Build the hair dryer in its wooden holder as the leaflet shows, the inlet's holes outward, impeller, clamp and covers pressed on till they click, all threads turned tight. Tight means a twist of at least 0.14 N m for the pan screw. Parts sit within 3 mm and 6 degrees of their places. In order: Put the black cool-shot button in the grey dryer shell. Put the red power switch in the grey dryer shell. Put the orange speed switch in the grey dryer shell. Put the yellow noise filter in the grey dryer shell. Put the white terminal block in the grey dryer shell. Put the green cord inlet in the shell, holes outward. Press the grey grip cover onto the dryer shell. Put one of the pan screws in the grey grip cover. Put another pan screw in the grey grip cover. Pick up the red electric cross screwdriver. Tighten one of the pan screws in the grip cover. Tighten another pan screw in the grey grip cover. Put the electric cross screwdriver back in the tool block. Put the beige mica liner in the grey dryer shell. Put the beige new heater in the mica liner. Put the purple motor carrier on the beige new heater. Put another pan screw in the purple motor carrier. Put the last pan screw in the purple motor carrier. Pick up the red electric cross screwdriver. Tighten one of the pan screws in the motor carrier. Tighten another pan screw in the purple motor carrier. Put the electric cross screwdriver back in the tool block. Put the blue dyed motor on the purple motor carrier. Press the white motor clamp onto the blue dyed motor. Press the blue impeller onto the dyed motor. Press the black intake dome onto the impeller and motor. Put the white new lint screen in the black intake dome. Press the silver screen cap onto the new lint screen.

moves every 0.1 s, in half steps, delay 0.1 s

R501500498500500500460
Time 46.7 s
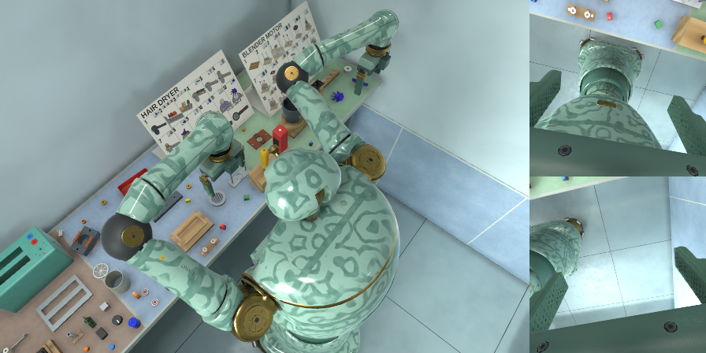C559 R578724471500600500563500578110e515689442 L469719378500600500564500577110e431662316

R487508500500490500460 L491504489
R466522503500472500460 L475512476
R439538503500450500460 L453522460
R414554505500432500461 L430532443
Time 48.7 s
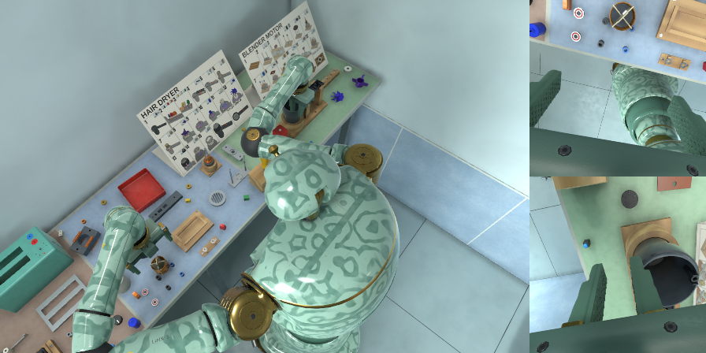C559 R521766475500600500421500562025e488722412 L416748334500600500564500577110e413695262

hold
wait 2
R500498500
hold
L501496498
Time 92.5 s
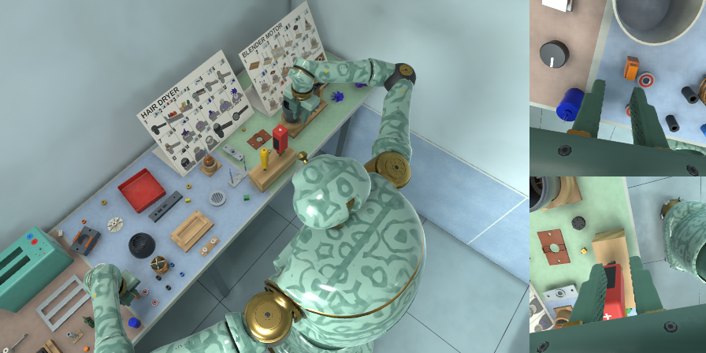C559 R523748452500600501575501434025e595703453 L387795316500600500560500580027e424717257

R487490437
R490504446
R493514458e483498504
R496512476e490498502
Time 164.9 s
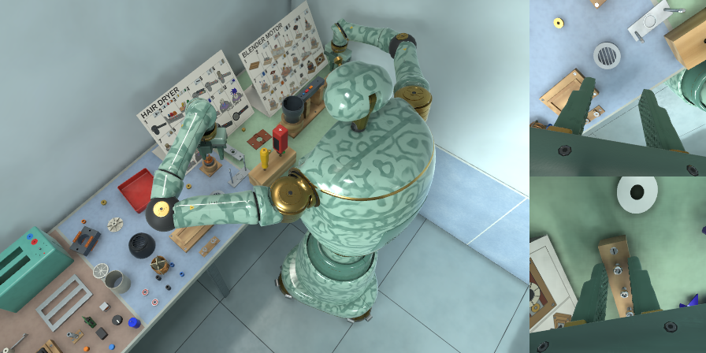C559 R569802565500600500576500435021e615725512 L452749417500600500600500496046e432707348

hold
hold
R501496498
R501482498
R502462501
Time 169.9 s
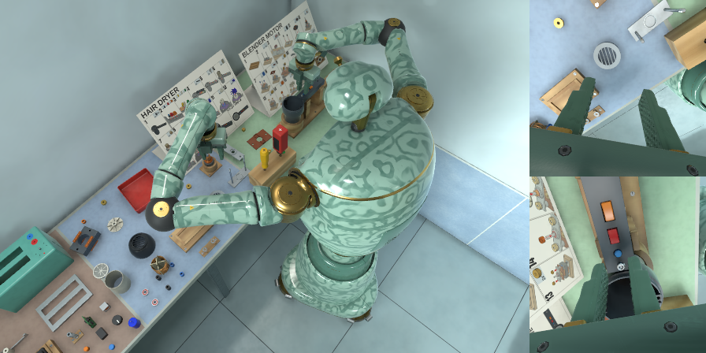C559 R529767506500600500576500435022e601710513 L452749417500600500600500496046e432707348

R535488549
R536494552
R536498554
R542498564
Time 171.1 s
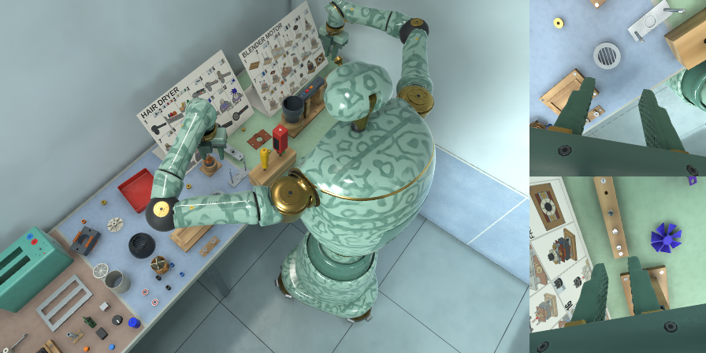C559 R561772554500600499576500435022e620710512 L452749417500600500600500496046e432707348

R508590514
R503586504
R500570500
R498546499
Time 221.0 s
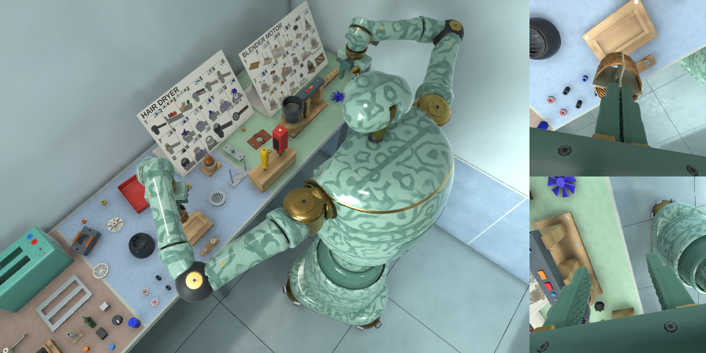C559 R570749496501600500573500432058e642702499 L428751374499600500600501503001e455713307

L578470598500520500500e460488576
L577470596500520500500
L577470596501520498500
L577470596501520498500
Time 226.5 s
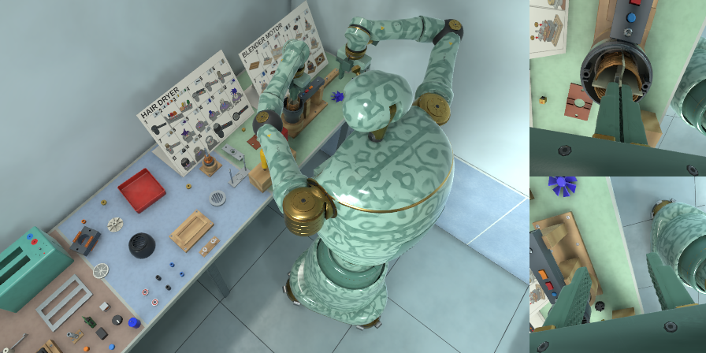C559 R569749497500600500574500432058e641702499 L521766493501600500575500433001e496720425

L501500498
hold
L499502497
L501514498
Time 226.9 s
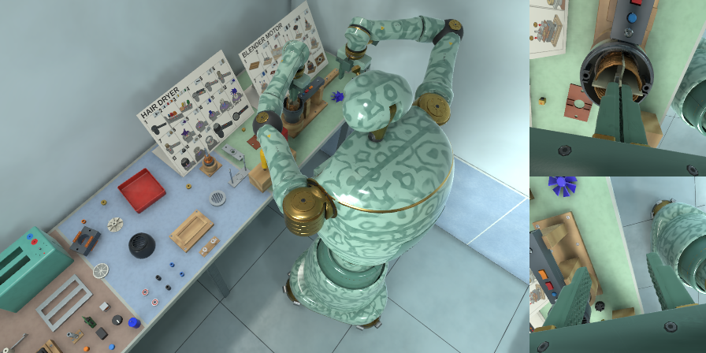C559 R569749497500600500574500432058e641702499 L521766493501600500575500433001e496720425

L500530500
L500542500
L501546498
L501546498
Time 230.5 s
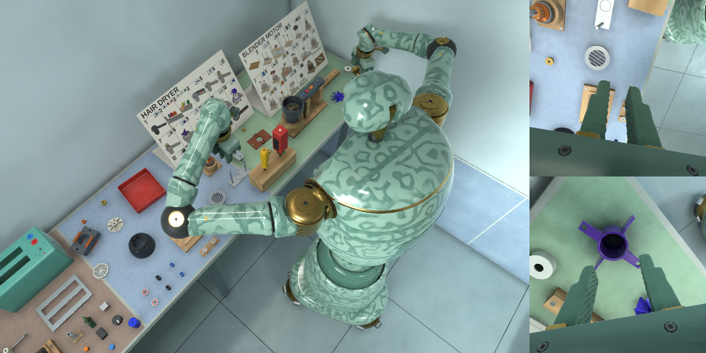C559 R593795548500600500532500405044e643720499 L462743409500600502575501433018e442710344

L492534489
hold
hold
hold
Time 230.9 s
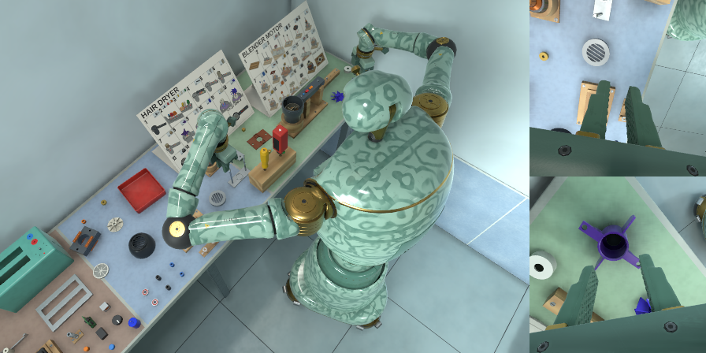C559 R593795548500600500532500405044e643720499 L461749407500600501575501433018e442714339

R510510503500502500500
R519522506
R519526506
R513524505503500499500
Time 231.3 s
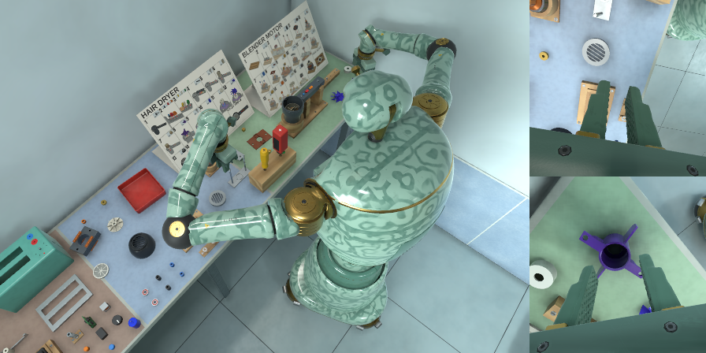C559 R595798549500600499532499405044e644721499 L461749407500600501575501433018e442714339

R507524504
R504524500
R501514498
hold
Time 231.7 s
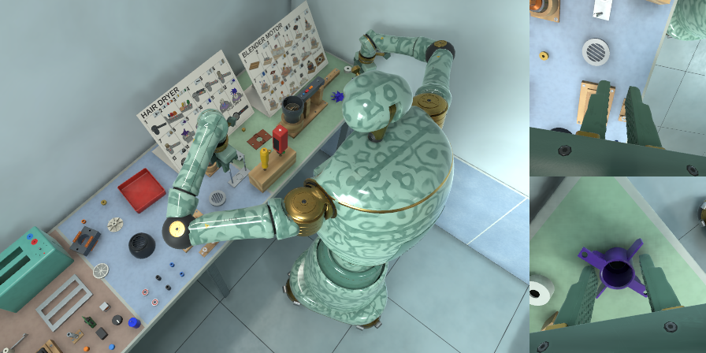C559 R597804549500600500531500405044e643723499 L461749407500600501575501433018e442714339

R500500500
R500500500
R500500500500500500485
hold
hold
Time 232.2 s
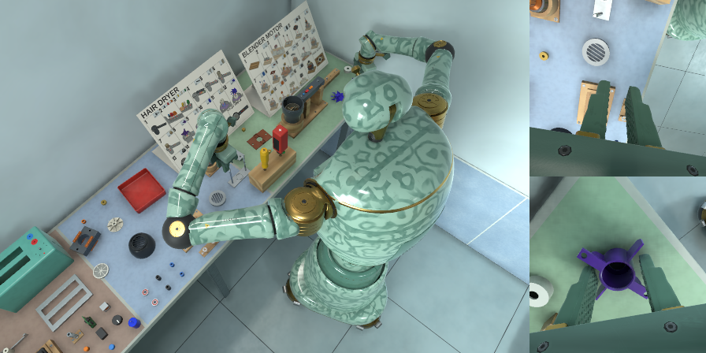C559 R597804549500600501531500405032e643723499 L461749407500600501575501433018e442714339

hold
R501496498500500500496
R501480498
R500460500e508478498
R500432500
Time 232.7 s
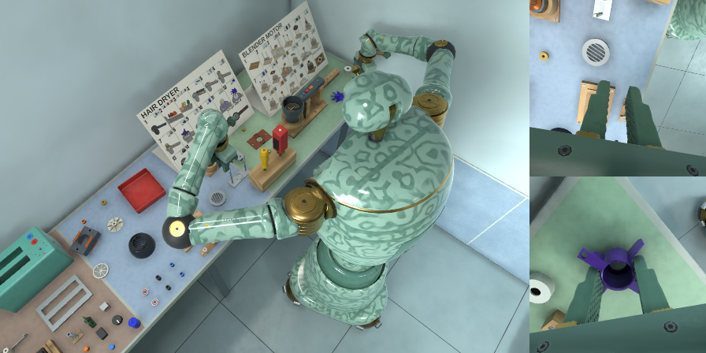C559 R597801549500600501532500405032e644722499 L461749407500600501575500433018e442714339

R499406497
R494390494500498500500
R485384489498492499500
R463396472498480499500
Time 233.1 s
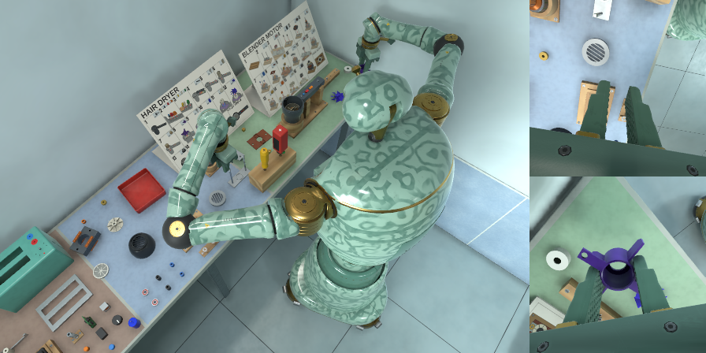C559 R596781548500600501533501406032e647715498 L461749407500600501575500433018e442714339

R437414453498468499500
R418442438498458499500
R406464431499452502500
R403476427499448502500
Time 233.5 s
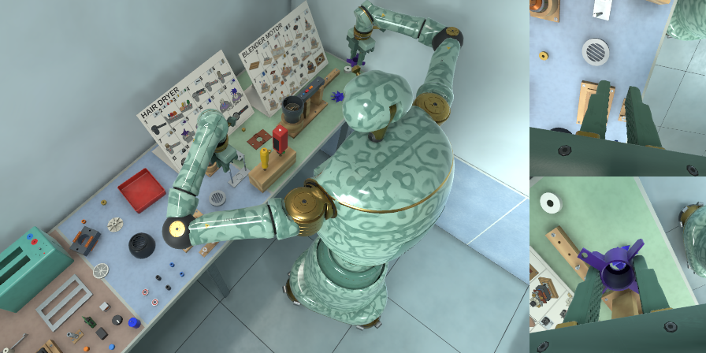C559 R581765538500600501556500417032e644709499 L461749407500600501575500433018e442714339

R401480426498448499500
R401482426500450500500e433476517
R401482426499450502500e429480515
R403482427499448502500e424484513
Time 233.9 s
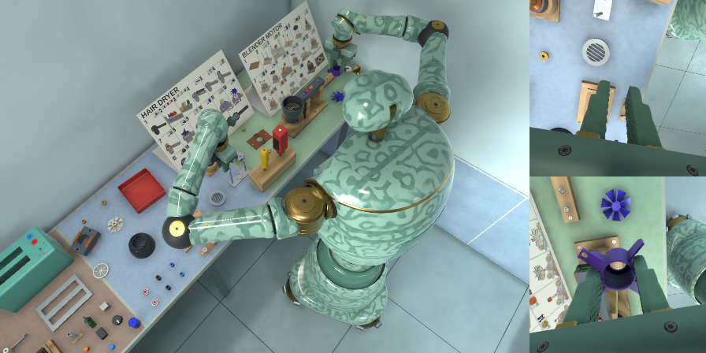C559 R560761522500600501583500444032e632706503 L461749407500600501575500433018e442713339

R403482427499448502500
R403480427499450502500
R406484427500450500500
R411490434500454500500
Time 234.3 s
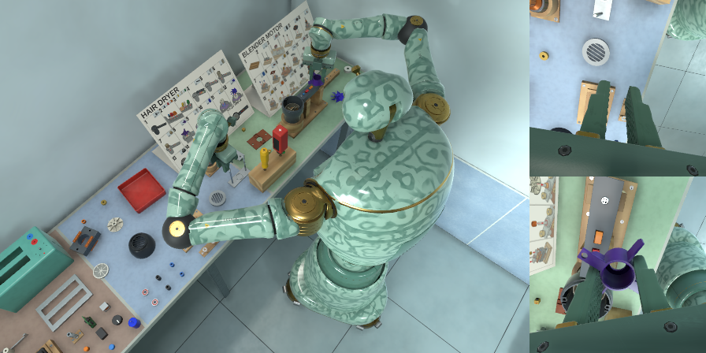C559 R539757507500600500598500479032e615702505 L461749407500600501575501433018e442714339

R419498441499458502500
R437514453499468502500
R457528467499478502500
R476538482499486502500
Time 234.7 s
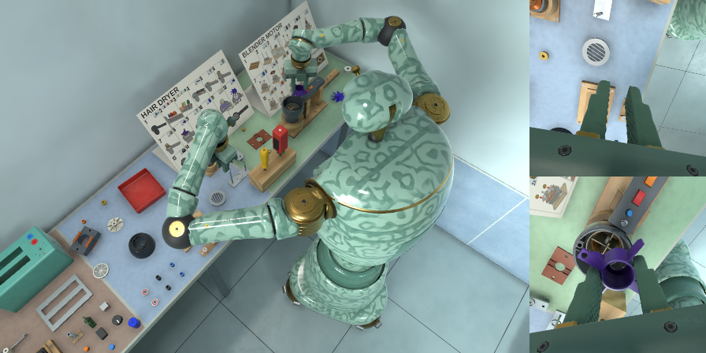C559 R523758495500600500600500507032e597700503 L460749407500600501575501433018e442714339

R487538490
R496524495500498500500
hold
hold
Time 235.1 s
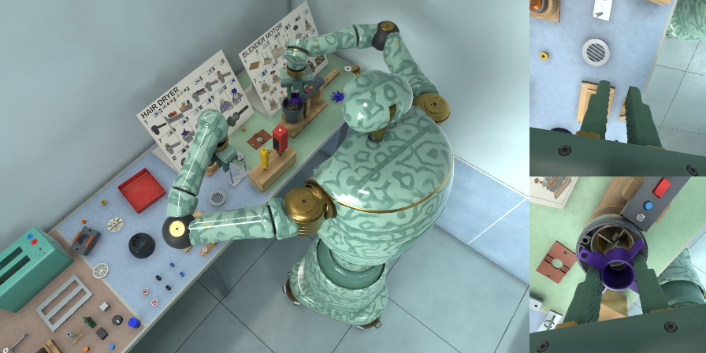C559 R521765493500600500599500512032e593704502 L461749407500600501575500433018e442714339

hold
R496516500
R491532500500498500500
R491532500
R496524500
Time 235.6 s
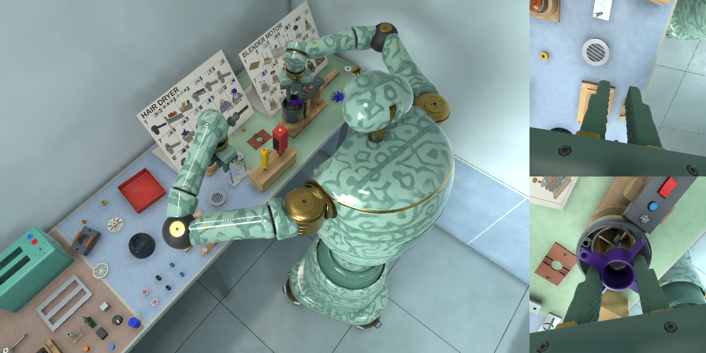C559 R520768493500600500599500512032e591706502 L461749407500600501575501433018e442714339

R501518498
R501516498
R500510500
hold
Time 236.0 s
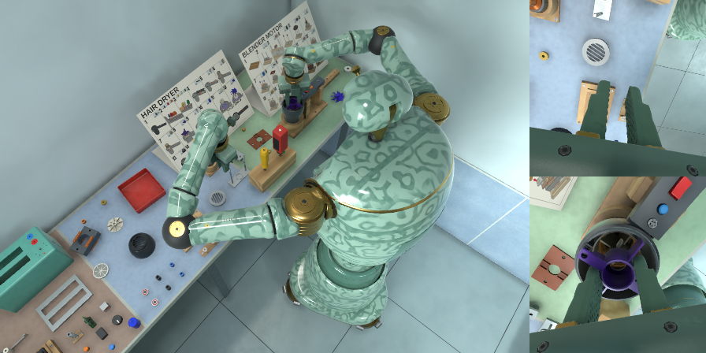C559 R519773493500600500599500513032e591709502 L461749407500600501575501433018e442714339

hold
hold
R503506499
R503512499
R500510500
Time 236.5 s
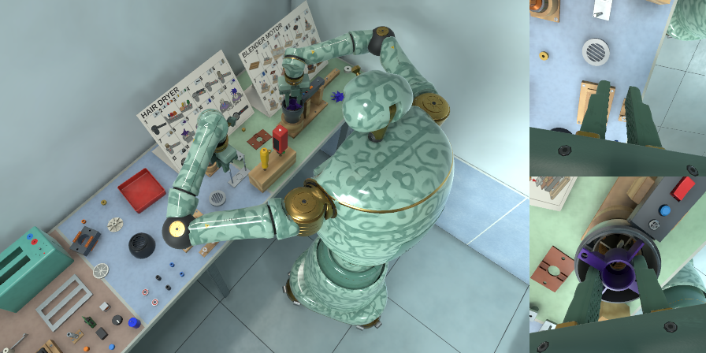C559 R519774493500600500599500513032e591709502 L461749407500600501575501433018e442714339

hold
hold
hold
R501502498500500500510
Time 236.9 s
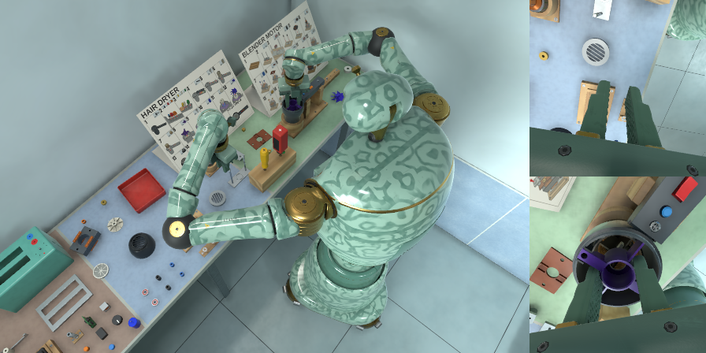C559 R519775493500600500599500513032e591710502 L461749407500600501575501433018e442714339

R501500498500500500509
hold
R502494501
R502474501
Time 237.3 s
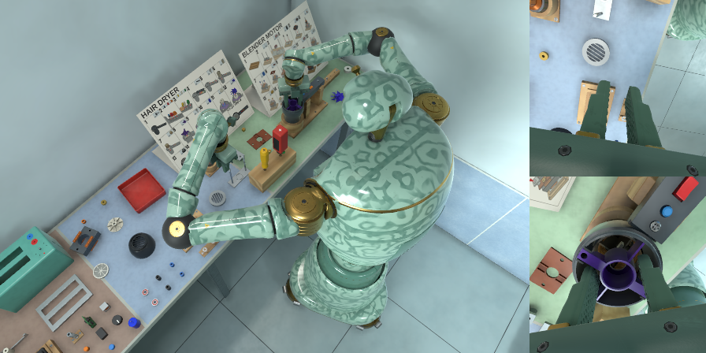C559 R519775493500600500599500513041e591710502 L461749407500600501575500433018e442714339

R504456505502502501500
R514456519502510501500
R525468537500516500500
R534480549498520499500
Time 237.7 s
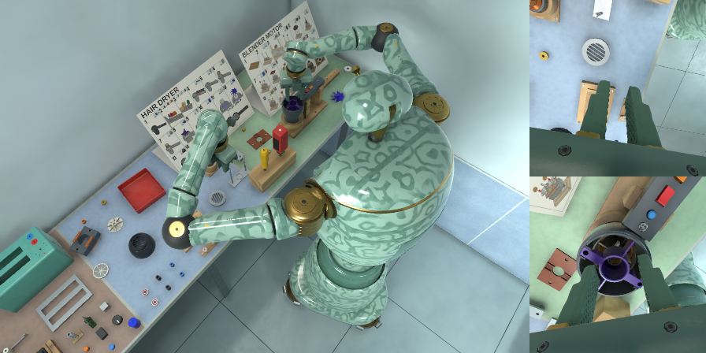C559 R521767496499600501600501508041e593706503 L461749407500600501575501433018e442714339

R537490553500522500500
R539494556500524500500
R542496560500526500500
R553500578500532500500
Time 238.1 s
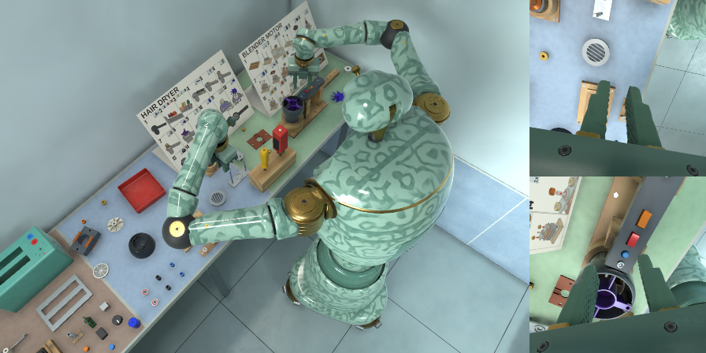C559 R529765508500600500600500491041e601705504 L461749407500600501575500433018e442714339

R564500595501540498500
R572500605501544498500
R573500607500544500500
R571508606502544501500
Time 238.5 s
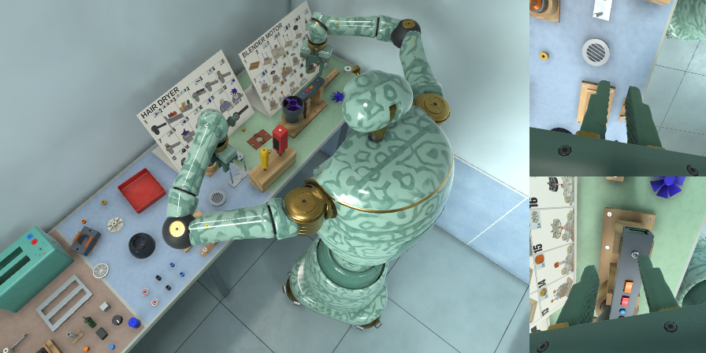C559 R543765529500600500593500462041e610705505 L461749407500600501575501433018e442714339

R569520603503542499500
R557546582501534498500
R538572558501524498500
R521590532503512499500
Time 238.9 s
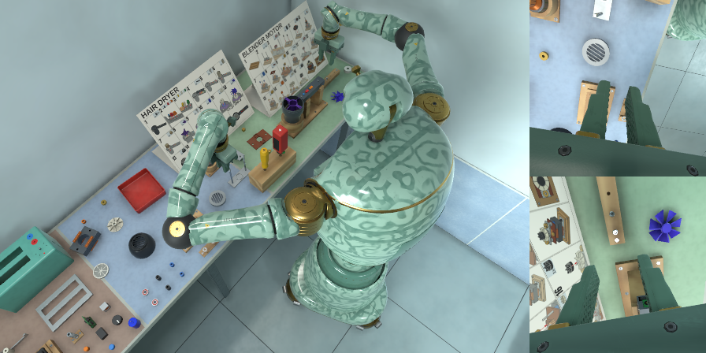C559 R556772548500600499578500438041e614709505 L461749407500600501575501433018e442714339

R508594514502504501500
R501584503
R498566499
R499536497
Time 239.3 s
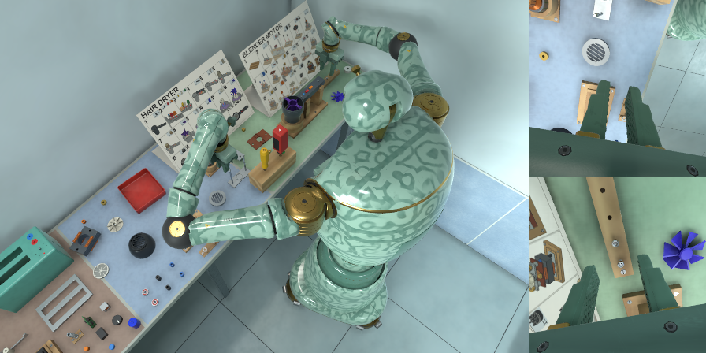C559 R558791552500600500576500435041e612719505 L461749407500600501575501433018e442714339

R499512497
hold
hold
R500498500500500500481
hold
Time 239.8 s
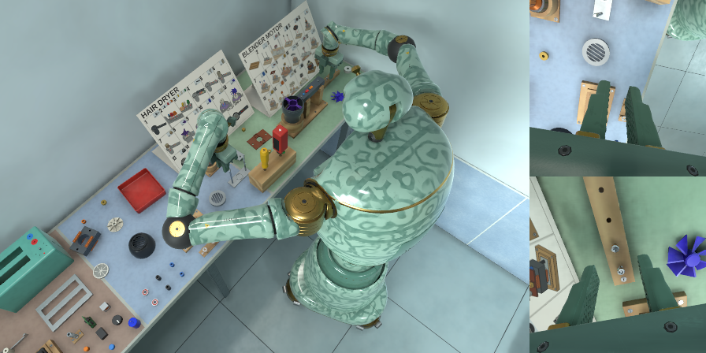C559 R558794551500600500576500435041e612721505 L461749407500600501575501433018e442714339

hold
hold
hold
hold
R500502500
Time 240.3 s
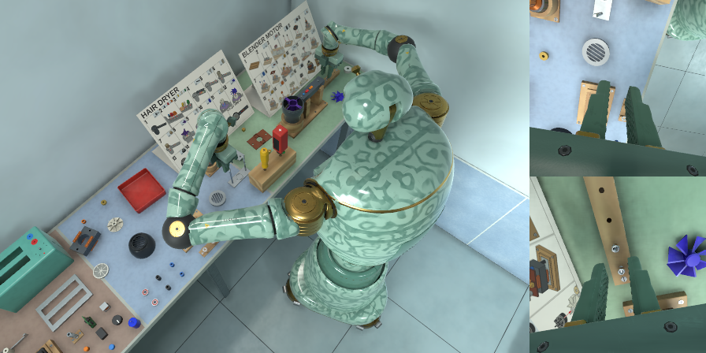C559 R558794551500600500576500435022e611721505 L461749407500600501575500433018e442714339

R506514506
R510528510
R509532509
R506530506
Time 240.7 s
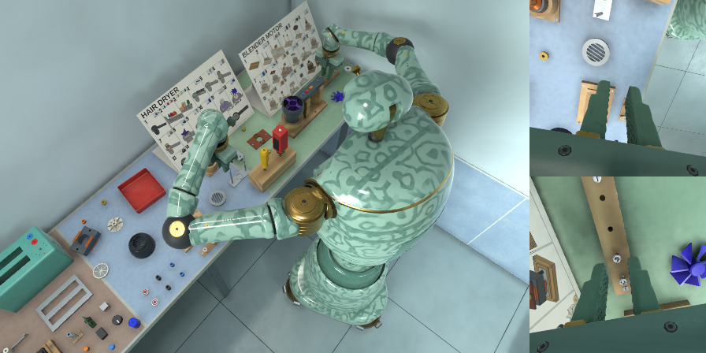C559 R559798553500600500576500435022e610723505 L461749407500600501575501433018e442714339

R503518502
hold
hold
hold
R500498500500500500485
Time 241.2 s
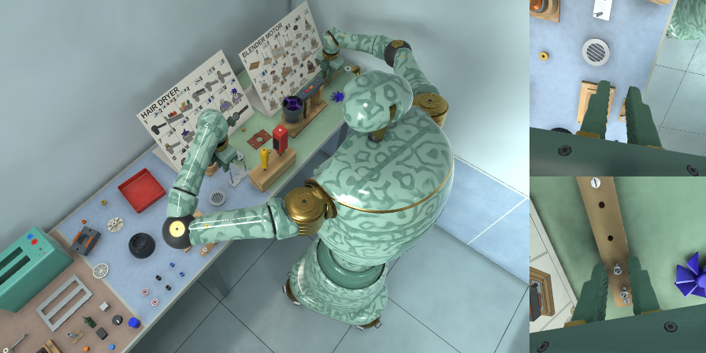C559 R560802553500600500576500435022e609726505 L461749407500600501575501433018e442714339

hold
hold
hold
R501490498
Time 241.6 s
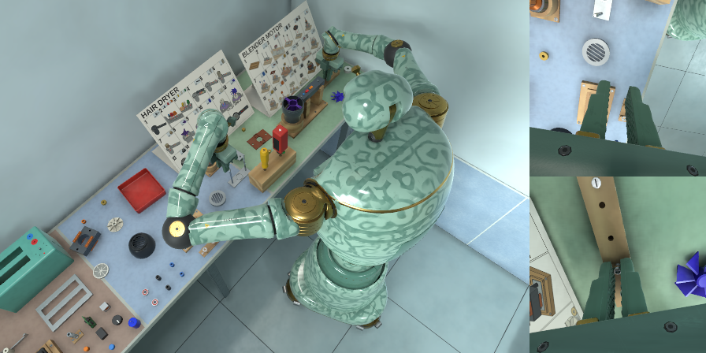C559 R560802554500600500576500435008e609726505 L461749407500600501575500433018e442714339

R501472498
R500446500
R500416500
R495396493
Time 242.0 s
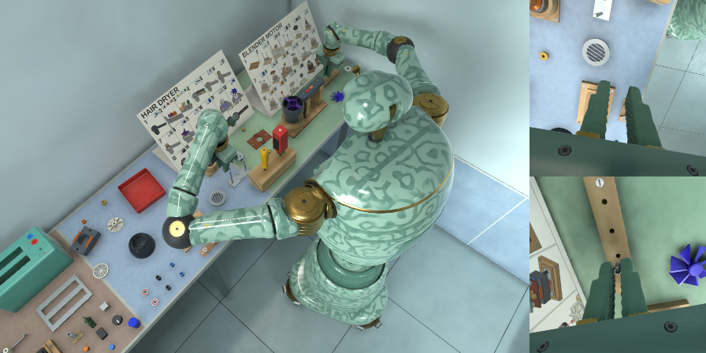C559 R559793554500600500576500435008e611722505 L461749407500600501575500433018e442714339

R487386481
R470396463
R447414438
R432440421
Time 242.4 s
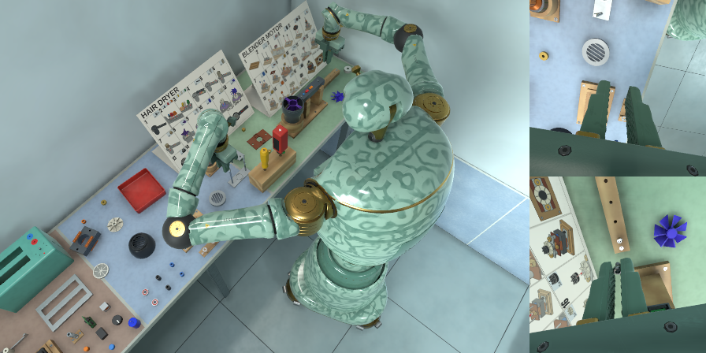C559 R555771548500600500576501435008e614710506 L461749407500600501575500433018e442714339

R424460411
R421470408
R419474407500502500500e452492496
R421476408e448498494
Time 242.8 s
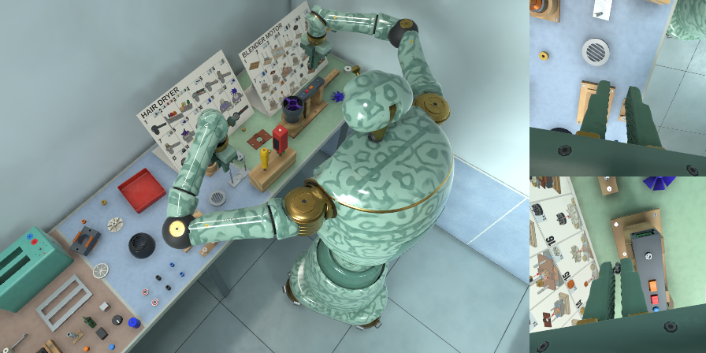C559 R538762529500600501576500435008e608705505 L461749407500600501575500433018e442714339

R421476408
R424478411
R428484416
R439498429
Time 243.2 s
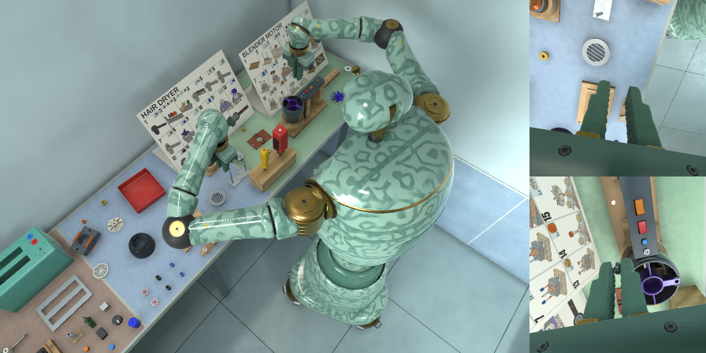C559 R522757510500600501575500434008e596703503 L461749407500600501575501433018e442714339

R455516445
R471532465
R486540481
R493534492
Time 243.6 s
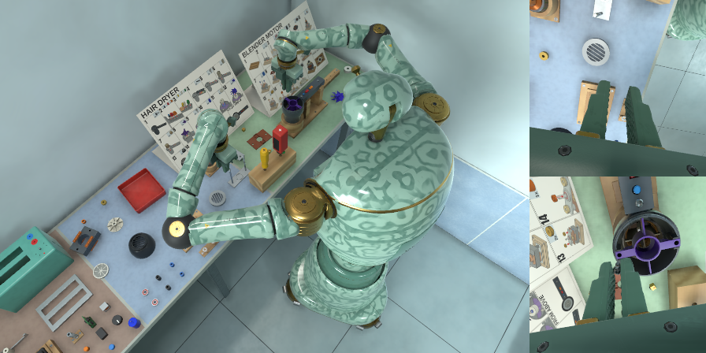C559 R513762499500600501575500434008e586705500 L461749407500600501575500433018e442714339

R497516496
hold
hold
R504510500
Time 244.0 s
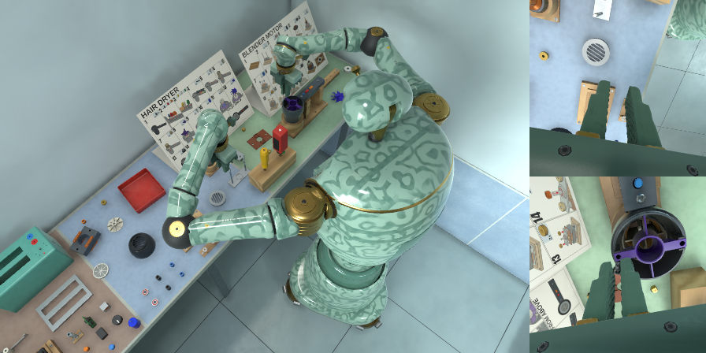C559 R512765499500600501575500434008e585708500 L461749407500600501575501433018e442714339

R504520500
R504522500
R502518501
R500510500
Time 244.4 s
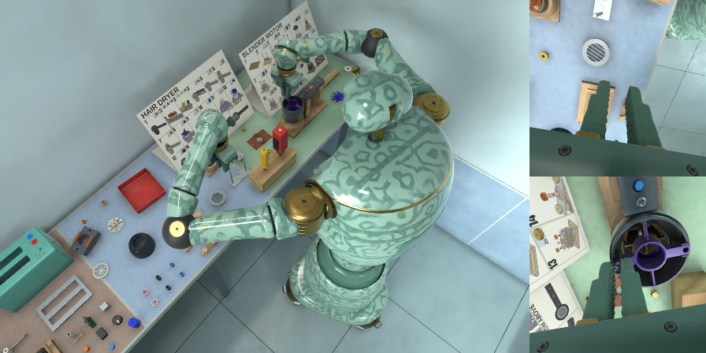C559 R513769499500600500575500434008e585710500 L461749407500600501575500433018e442714339

R501504498
hold
hold
R500502500
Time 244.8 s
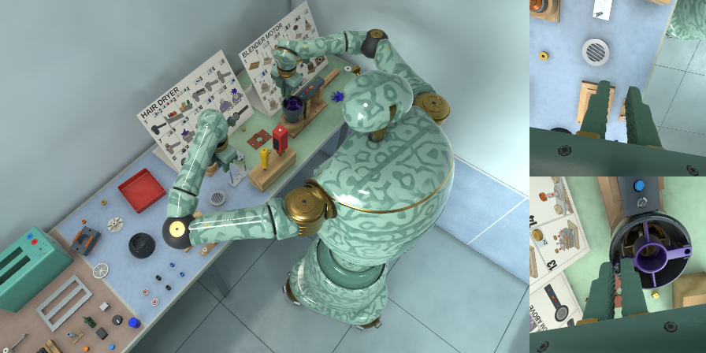C559 R512770499500600501575501434008e585710500 L461749407500600501575501433018e442714339

R500500500
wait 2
R501496498
R501494498497500501500
R500494500
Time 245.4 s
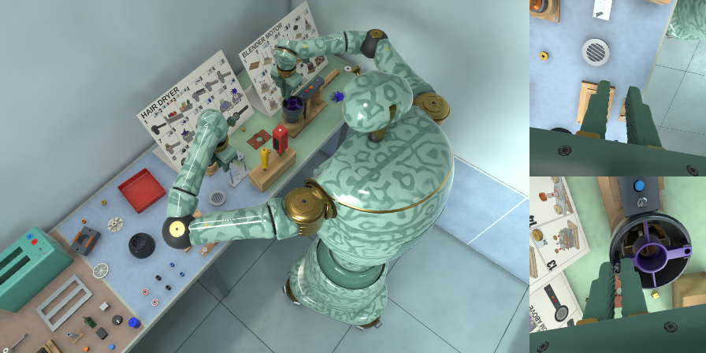C559 R512770499500600500575500434008e585710500 L461749407500600501575500433018e442714339

hold
hold
R501502498
R501506498
R501506498
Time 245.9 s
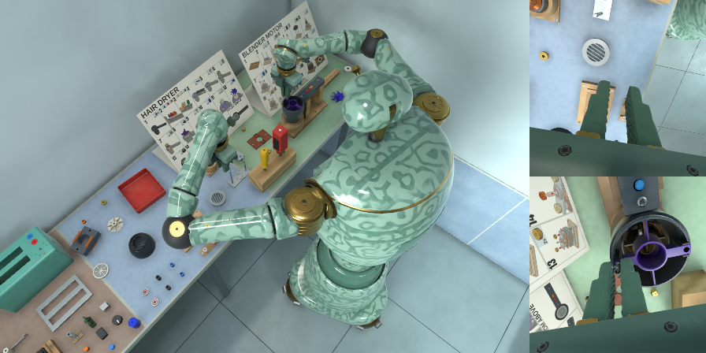C559 R512769499500600499575500434008e585710500 L461749407500600501575501433018e442714339

hold
hold
hold
R502504501
R502506501
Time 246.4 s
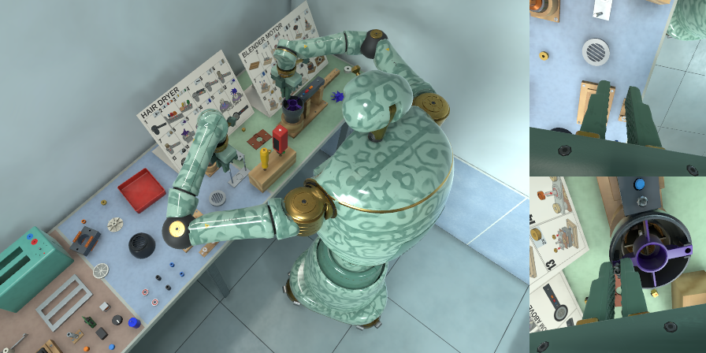C559 R512770499500600499575500434008e585711500 L461749407500600501575500433018e442714339

R500504500
hold
R501500498
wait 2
R501500498500500500514
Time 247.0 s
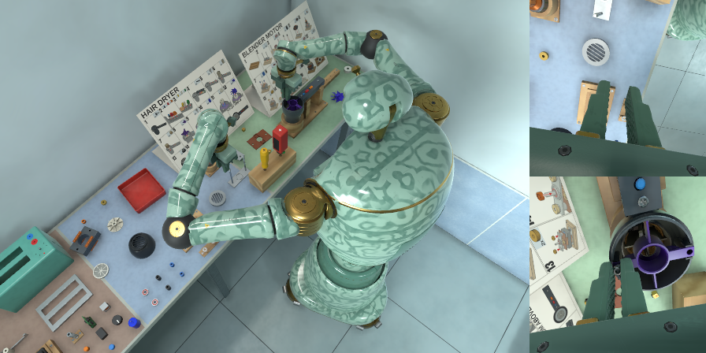C559 R512771499500600499575500434008e585711500 L461749407500600501575501433018e442714339

hold
hold
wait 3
R500494500
R502476501
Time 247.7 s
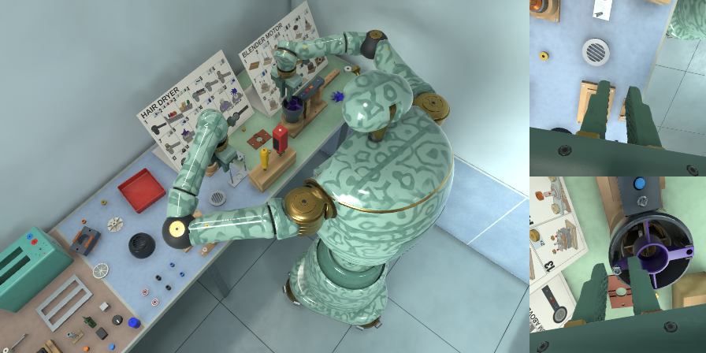C559 R512771499500600499575500434022e585711500 L461749407500600501575501433018e442714339

R508456507
R524448527500504500500
R543454550500508500500
R558474565500510500500
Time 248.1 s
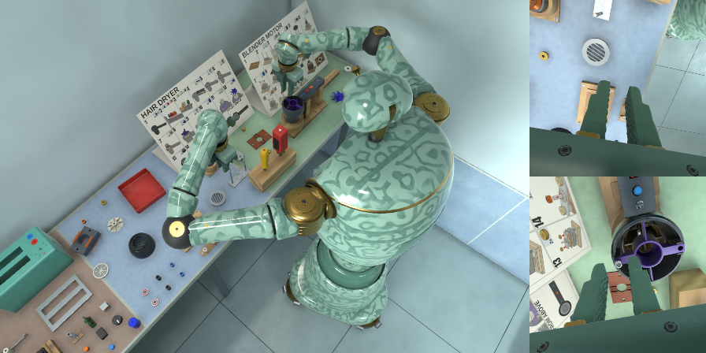C559 R514763501500600499575500433022e587707501 L460749407500600501575501433018e442714339

R563494572500512500500
R570506580500512500500
R575510588500514500500
R579512592501514498500
